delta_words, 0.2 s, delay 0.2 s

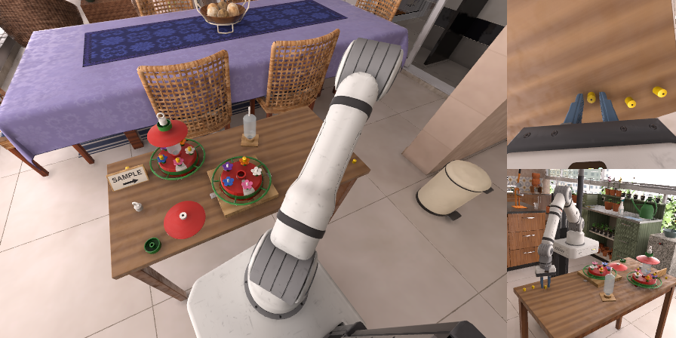R 325 721 602, 0 100 0, 99 0 11, 28. Base. Head -31 52. Camera 740, 0 79 62, 100 0 0

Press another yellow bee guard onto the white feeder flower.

R down 4 away 1 tipaway 0 close 28 B500500500 E501500
